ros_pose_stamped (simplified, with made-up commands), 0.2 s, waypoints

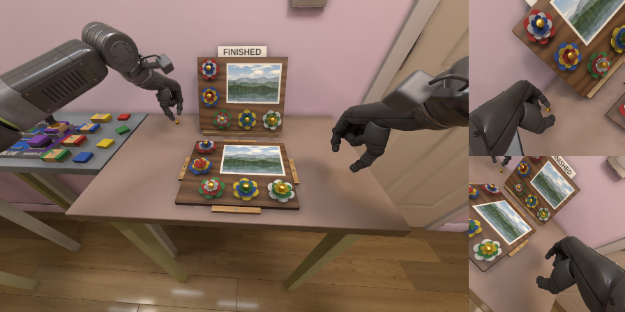R 492 -200 939, 0 0 -100, 97 24 0, 25, tips 15 19 124, 15 75 126, 6 43 74, -10 40 66, -21 39 60. L 703 216 907, 0 0 -100, -96 29 0, 9, tips 15 -30 124, 16 -64 125, 7 -44 74, -10 -40 66, -21 -39 60. Base. Head 3 26. Camera 240 4 1169, 73 5 -69, 5 -100 -2
right_pose: {position: {x: 0.4924, y: -0.2004, z: 0.9387}, orientation: {x: 0.618, y: 0.786, z: 0.000, w: 0.001}}
right_gripper: {position: 0.0255}
right_thumb: {thumb_x: 0.0151, thumb_y: 0.0188, thumb_z: 0.1242}
right_index: {index_x: 0.0152, index_y: 0.0751, index_z: 0.1256}
right_middle: {middle_x: 0.0061, middle_y: 0.0434, middle_z: 0.0741}
right_ring: {ring_x: -0.0099, ring_y: 0.0404, ring_z: 0.0665}
right_little: {little_x: -0.0209, little_y: 0.0393, little_z: 0.0599}
left_pose: {position: {x: 0.7028, y: 0.2159, z: 0.9075}, orientation: {x: 0.596, y: -0.803, z: -0.001, w: 0.001}}
left_gripper: {position: 0.0087}
left_thumb: {thumb_x: 0.0152, thumb_y: -0.0300, thumb_z: 0.1240}
left_index: {index_x: 0.0155, index_y: -0.0640, index_z: 0.1252}
left_middle: {middle_x: 0.0066, middle_y: -0.0435, middle_z: 0.0742}
left_ring: {ring_x: -0.0097, ring_y: -0.0399, ring_z: 0.0663}
left_little: {little_x: -0.0213, little_y: -0.0390, little_z: 0.0599}
base: {forward: 0.0000, left: 0.0000, turn_left: 0.000}
head: {pan: 0.051, tilt: 0.449}

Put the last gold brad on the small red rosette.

right_pose: {position: {x: 0.4924, y: -0.2005, z: 0.9386}, orientation: {x: 0.618, y: 0.786, z: 0.000, w: 0.001}}
right_gripper: {position: 0.0252}
right_thumb: {thumb_x: 0.0152, thumb_y: 0.0189, thumb_z: 0.1243}
right_middle: {middle_x: 0.0059, middle_y: 0.0433, middle_z: 0.0734}
right_ring: {ring_x: -0.0099, ring_y: 0.0405, ring_z: 0.0662}
right_little: {little_x: -0.0214, little_y: 0.0393, little_z: 0.0603}
left_pose: {position: {x: 0.7284, y: 0.2309, z: 0.8959}, orientation: {x: 0.610, y: -0.793, z: 0.000, w: 0.001}}
left_gripper: {position: 0.0086}
left_thumb: {thumb_x: 0.0153, thumb_y: -0.0299, thumb_z: 0.1240}
left_index: {index_x: 0.0149, index_y: -0.0639, index_z: 0.1252}
left_middle: {middle_x: 0.0065, middle_y: -0.0436, middle_z: 0.0743}
left_ring: {ring_x: -0.0098, ring_y: -0.0399, ring_z: 0.0664}
left_little: {little_x: -0.0210, little_y: -0.0391, little_z: 0.0600}
base: {forward: 0.0001, left: -0.0001, turn_left: 0.000}
head: {pan: 0.053, tilt: 0.449}
